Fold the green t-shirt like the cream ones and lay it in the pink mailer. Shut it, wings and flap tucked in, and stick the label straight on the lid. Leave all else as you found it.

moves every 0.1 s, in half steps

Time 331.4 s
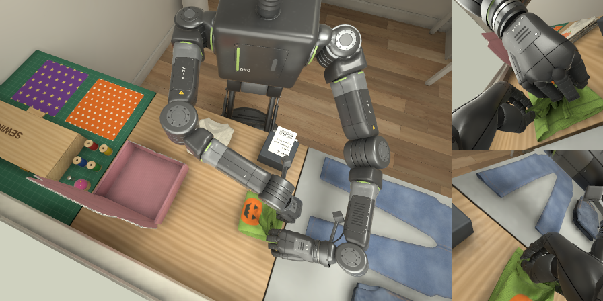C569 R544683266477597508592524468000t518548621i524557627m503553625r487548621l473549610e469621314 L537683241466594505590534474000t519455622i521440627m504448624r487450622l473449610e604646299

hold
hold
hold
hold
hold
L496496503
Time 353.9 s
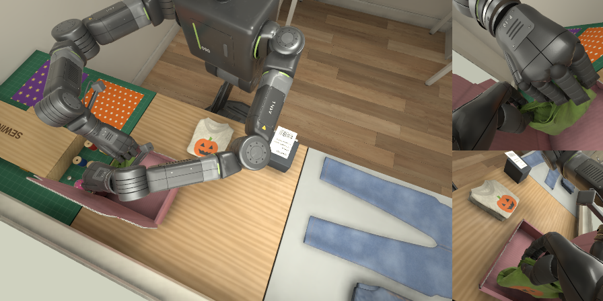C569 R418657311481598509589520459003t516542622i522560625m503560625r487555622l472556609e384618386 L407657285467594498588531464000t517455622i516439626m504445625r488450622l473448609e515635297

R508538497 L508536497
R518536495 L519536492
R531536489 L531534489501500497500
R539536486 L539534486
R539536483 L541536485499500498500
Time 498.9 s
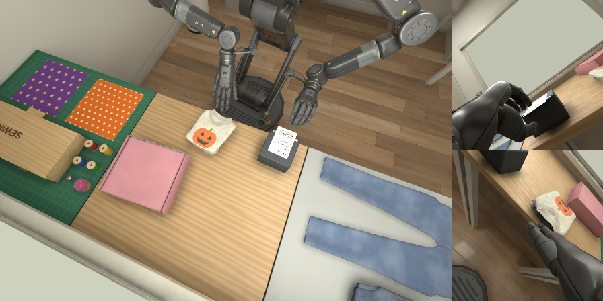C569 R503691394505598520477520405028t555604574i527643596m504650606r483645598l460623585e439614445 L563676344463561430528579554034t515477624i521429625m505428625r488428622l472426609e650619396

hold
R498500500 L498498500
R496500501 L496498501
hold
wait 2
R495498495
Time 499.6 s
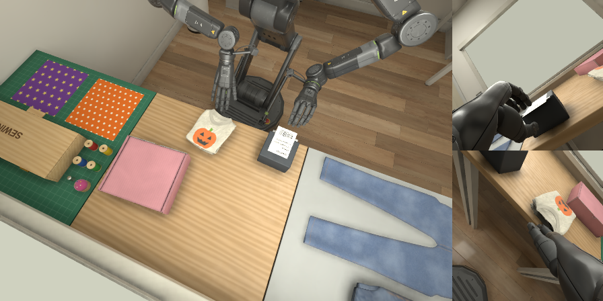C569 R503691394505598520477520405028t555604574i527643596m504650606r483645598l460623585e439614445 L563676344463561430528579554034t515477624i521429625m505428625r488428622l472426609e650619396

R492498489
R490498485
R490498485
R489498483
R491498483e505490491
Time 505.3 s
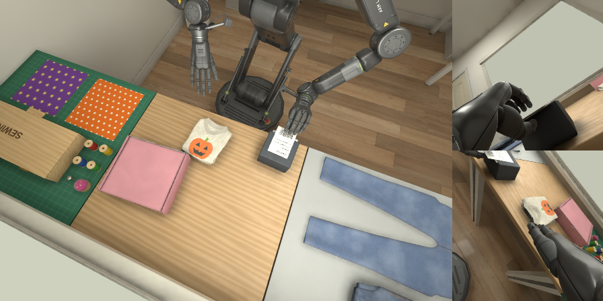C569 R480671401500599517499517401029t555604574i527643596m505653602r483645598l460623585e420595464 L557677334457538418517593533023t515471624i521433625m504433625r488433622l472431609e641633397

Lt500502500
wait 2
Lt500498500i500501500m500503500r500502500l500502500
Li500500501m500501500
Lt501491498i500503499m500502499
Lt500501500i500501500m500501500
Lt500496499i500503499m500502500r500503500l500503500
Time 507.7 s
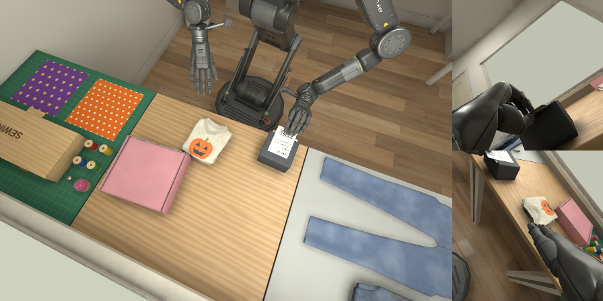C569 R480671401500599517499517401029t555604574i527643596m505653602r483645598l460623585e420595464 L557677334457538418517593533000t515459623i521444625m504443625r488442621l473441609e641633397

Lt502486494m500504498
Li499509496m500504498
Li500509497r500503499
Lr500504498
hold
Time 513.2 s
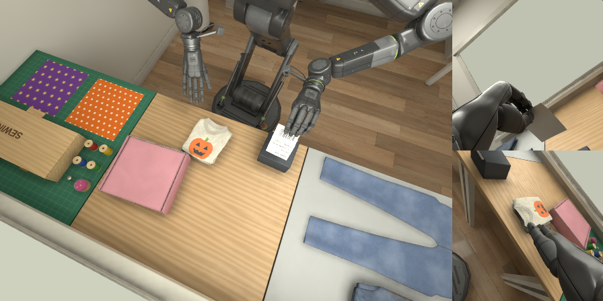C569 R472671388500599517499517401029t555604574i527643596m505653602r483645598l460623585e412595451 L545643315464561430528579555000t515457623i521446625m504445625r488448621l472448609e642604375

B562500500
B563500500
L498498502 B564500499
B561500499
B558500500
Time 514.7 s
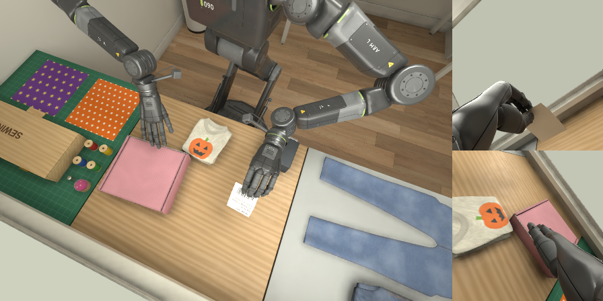C569 R439670343499599517503517401029t555604574i527643596m505653602r483645598l460623585e382593409 L511643273464561430528579555000t515457623i521446625m504445625r488448621l472448609e610612330

R434498482498480498500 L409508526
R437498485500480498500 L413506529500496500500
R441496487500480500500 L417506529500496500500e420582494
R439496485498480500500 L415508529500496500500e414576495
R437496485498480500500 L413508527500496500500e411568497
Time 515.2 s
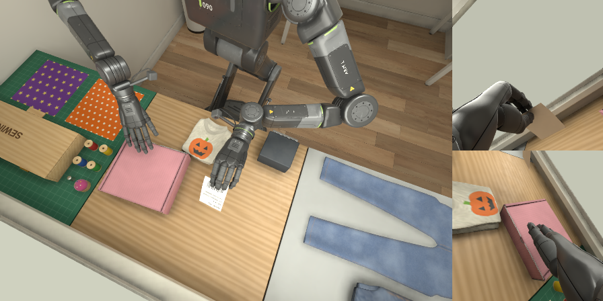C569 R423670338497599516520516403029t555604574i527643596m505653602r483645598l460623585e379589415 L489646279467561429526579556000t515457623i521446625m504445625r488448621l472448609e591634329

R437498485498482500500 L415508527500496500500e409562502
R439496483498482500500 L415506529500496500500e408556504
R439496485498480500500 L415506529t501495499m501503499e406550506
R441494485498480498500 L417506527500496500500e406542510
R441494485498480498500 L415506527e405536513
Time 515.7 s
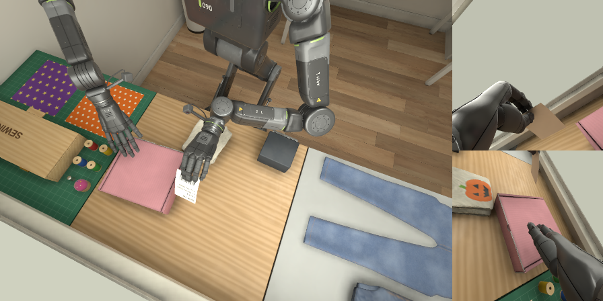C569 R408670334496599514535514407029t555604574i527643596m505653602r483645598l460623585e378587418 L468648285469562428524579557000t515457623i521446625m505445625r488448621l472448609e568648330

R441496485498480500500 L417508529500496500500e405528515
R441498485500480500500 L417508529500496500500e407522516
R441496483500480500500 L417506527e408518518
R441496485498480500500 L417506527500496500500e410512520
R439496485498480502500 L417506527e410508522
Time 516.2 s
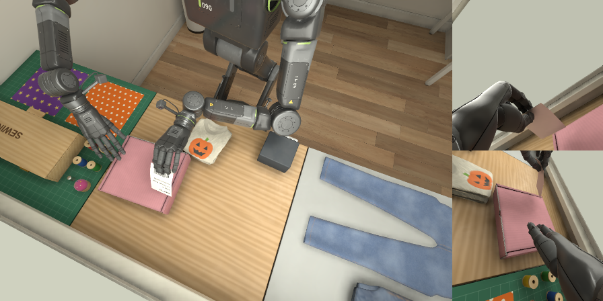C569 R395669330495599512549513414029t555604574i527643596m505653602r483645598l460623585e379592416 L450650291472562427523579557000t515457623i521446625m505445626r488448621l472448609e545653335

R441494485498480500500 L419506529498496502500e411502524
R443496484498480500500 L419508529500496502500e413498525
R441494485498480500500 L417508527
R445494486498482502500 L423506526500498500500
R464496489500488502500 L452502517500498500500
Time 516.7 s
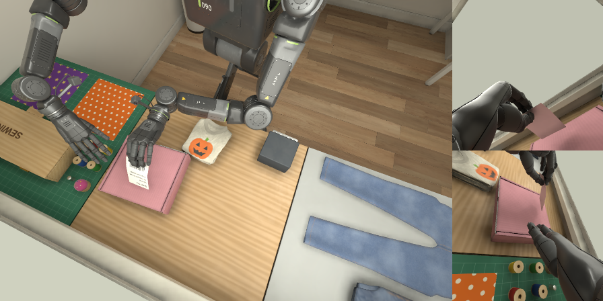C569 R378669326493599509563512423029t555604574i527643596m505653602r483645598l460623585e382596410 L427653298474562426521579558000t515457623i521446625m505445626r488448621l472448609e524652341

L481498509
hold
Lt501494498i499507498m500504498l500501500
R502496502 L504498499
hold
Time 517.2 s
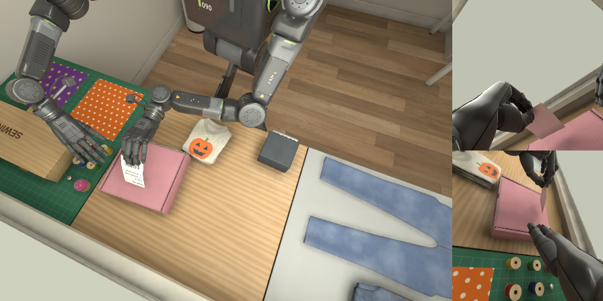C569 R376668325492599509565512425029t555604574i527643596m505653602r483645598l460623585e383597408 L425653299474562426520579558000t515457623i521446625m505445625r488448621l472448609e521652342

hold
hold
hold
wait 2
R506496501 L506498499
hold
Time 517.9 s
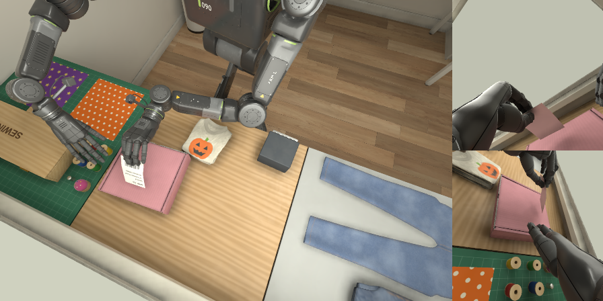C569 R376668326492599509565512425029t555604574i527643596m505653602r483645598l460623585e383597408 L425653298474562426520579558000t515457623i521446625m505445625r488448621l472449609e521652342

hold
R504496499 L504498501
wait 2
R505498495500498500500 L502500500
R506500489500496500500 L502504500498500500500
R508500485500494500500 L502506502
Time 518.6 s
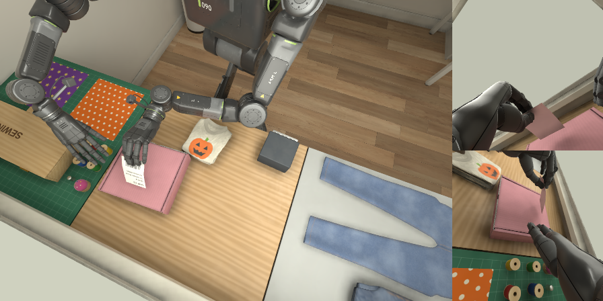C569 R377668324492599509566512426029t555604574i527643596m505653602r483645598l460623585e383597407 L425653298474561425520579558000t515457623i521446625m505445625r488448621l472449609e522652342

R508500485 L502506502
R510498484500496500500 L502504502
R508498485500494500500 L502504502498500502500
R508498485 L502504502
R510500484500494500500 L502506500
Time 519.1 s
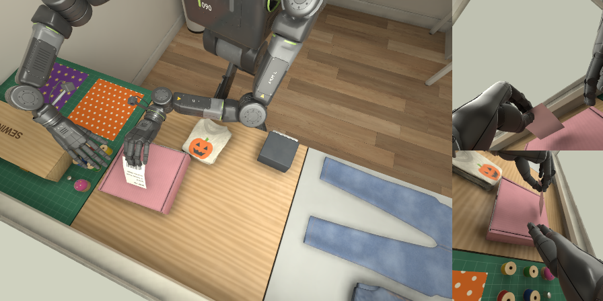C569 R378669321492599509569512429029t555604574i527643596m505653602r483645598l460623585e386598402 L425655299474560425520580557000t515457623i521446625m505445625r488448621l472449609e522652343

R520502483500494500500
R528502482498494500500 L502504502
R536504482498494500500 L502502502
R536504482500494500500 L502504502
R538504482500494500500 L502504502
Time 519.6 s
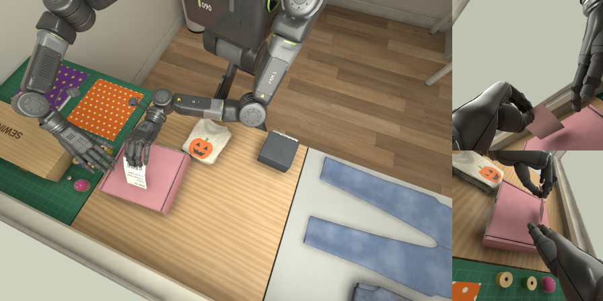C569 R384670316492599508573512432029t555604574i527643596m505653602r483645598l460623585e389600397 L425656299474560425519580557000t515457623i521446625m505445625r488448621l472449609e522653343

R537504480500494502500e515498478 L502504502
R536504482500494502500e513498482 L502504502
R536504482500494500500e515500479 L502502502
R536504482500494500500 L504504501
R534504483500494500500 L505504503
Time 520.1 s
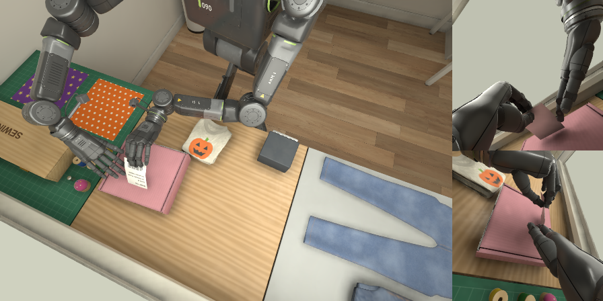C569 R392672311491599508576512436029t555604574i527643596m505653602r483645598l460623585e392600393 L425658299474560425519580557000t515457623i521446625m505445625r488448621l472449609e522653343

R524502488 L508512513
L510520523
L510524529
L510524527t501493498i500507497m499503499
L510526523
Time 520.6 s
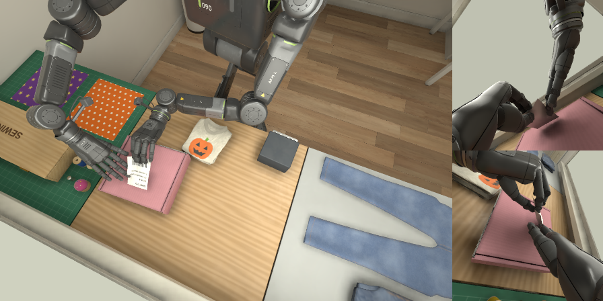C569 R395672310491599508577512437029t555604574i527643596m505653602r483645598l460623585e394600391 L426663304474560425520580557000t515457623i521446625m504446625r488448621l472449609e524655346

L509526519e503504506
L508524513
L508522511
L505522509
L505522509
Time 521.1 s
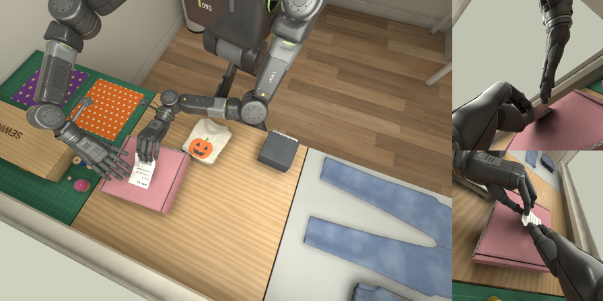C569 R395672310491599508577512437029t555604574i527643596m505653602r483645598l460623585e394601391 L428669307474560425520580557000t515457624i521446625m503445626r488448621l472449609e525656348

L505518509
L505516507
L503512506
L503512504
L503506504
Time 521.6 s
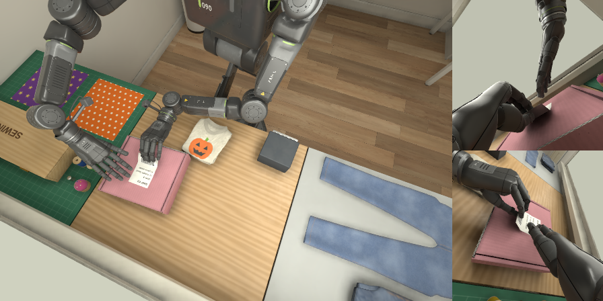C569 R395672310491599508577512437029t555604574i527643596m505653602r483645598l460623585e394601391 L428673308474560425519580557000t515458624i521447625m503445626r488448621l472449609e525657350

hold
hold
hold
hold
R511506494500498500500 L500498502500498500500
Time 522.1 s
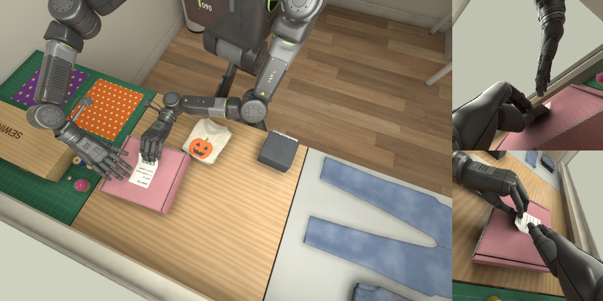C569 R395672310491599508577512437029t555604574i527643596m505653602r483645598l460623585e394601391 L428674309474560425519580557000t515458624i521447625m503445626r488448621l472449609e525657350

R519514489500496500500 L498498502500494500500
R526520486500494500500 L496498503500494500500e480494503
R524518486 L498498502500494500500e481492497
R517512491
R508504497500498500500
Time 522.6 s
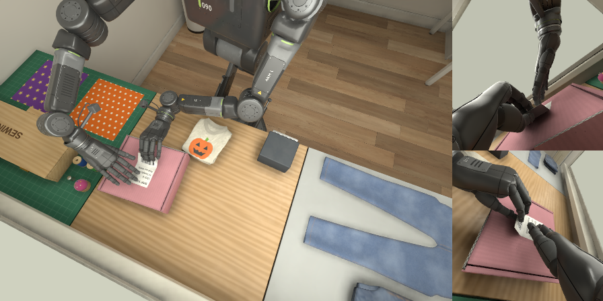C569 R400677307491599507579512440029t555604574i527643596m505653602r483645598l460623585e398603387 L428674309477560424517580558000t515458624i521447625m503445626r488447621l472449609e522656350

L502498500
hold
hold
R507502509
R513506516
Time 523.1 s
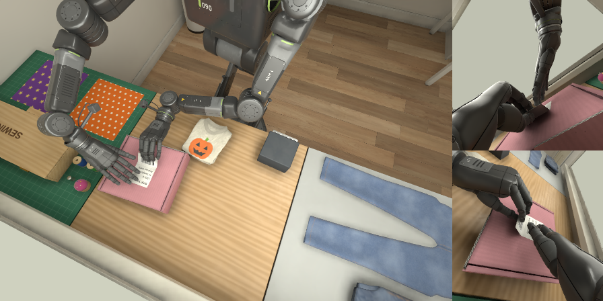C569 R400677307491599507579512440029t555604574i527643596m505653602r483645598l460623585e398604387 L428674309477560424517580558000t515458624i521447625m503445626r488447621l472449609e522656350

R511508517
R505506507
R502506502
R502506500
hold
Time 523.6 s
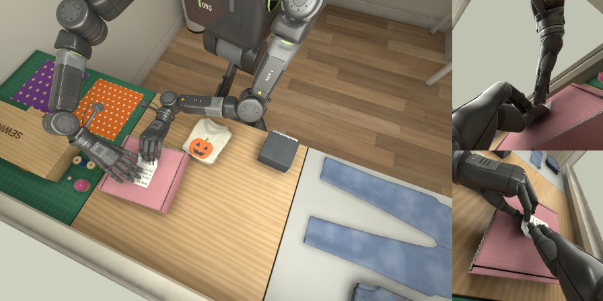C569 R401680309491599507579512440029t555604574i527643596m505653601r483645598l460623585e397605389 L428674309477560424517580558000t515458624i521447625m503445626r488447621l472449609e522656350

Rm500501500
Rm500499502 Lt500492497
Rm500500501
hold
Lt500496499i500503499m500501499
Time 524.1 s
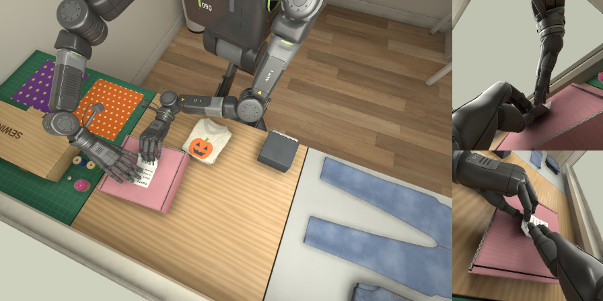C569 R401680309491599507579512440030t555604574i527643596m505654602r483645598l460623585e397605389 L428674309477560424517580558000t515458624i521447625m503445626r488447621l472449609e522656350

Rm499500500 L502496502t501500500i500501500m500501500e495494493
Rm499499500 Lt500501500i500499500m500499500r500499500l500499500e494494489
L502494500t500502500i500498500m500498500r500498500l500498500
L502494502t500500499i500500499m500499500r500499500l500499500
Rm500499501 L503492504t500501500i500499500m500499500r500499500l500499500
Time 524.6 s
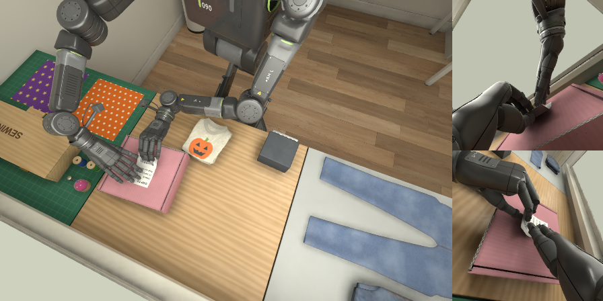C569 R401680309491599507579512440029t555604574i527643596m504653601r483645598l460623585e397605389 L428673309477560424517580558000t515459623i521445625m503444626r488446621l472447609e521655349

Rm501500501 L503492506t500506500i500495500m500495500r500495500l500494500
Rm500499502 L505492505t500511501i500492501m500493500r500491500l500489500
Rm500499501 L505490509i500494501m500495500r500494501l499491500
Rm500499501 L506486515t500511500i500494500m501495500r500493501l500492500
L507484519t500508500l501494500
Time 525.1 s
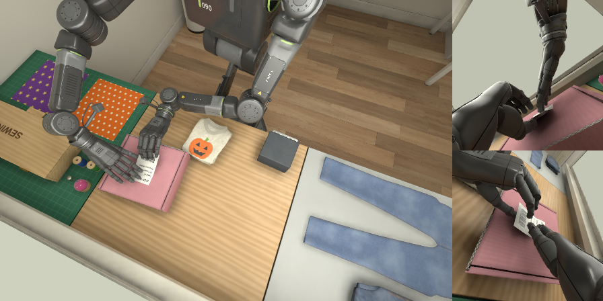C569 R401680309491599507579512440029t555604574i527643596m505653602r483645598l460623585e397605389 L428672311477560424517580558018t515470624i521438626m503437626r488438622l472437609e522655349

L507482519t500509500i500495500m500495500r500495500l501494500
L510480523r500496500l500495500
Rm499500500 L510472529t501506500i500495500m500495500r500495500l500495500
L513468534t501506499i500495500m500495500r500494500l500495500
L513466534i500495500m500495500l500495500
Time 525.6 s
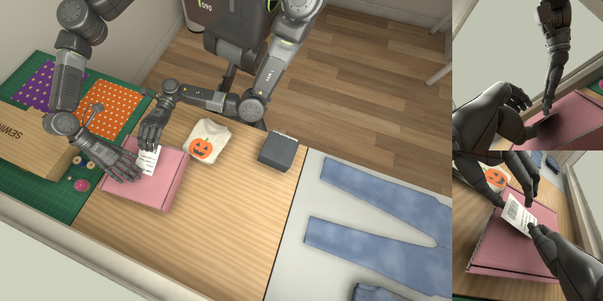C569 R401680309491599507579512440029t555604574i527643596m504653602r483645598l460623585e397605389 L430666318477560424517580558038t516482624i521430626m504429626r488429622l472427609e523657351

L510472527l500497500
L506484515t500501500
Lt500499501
Lt499498501
Lt499497501
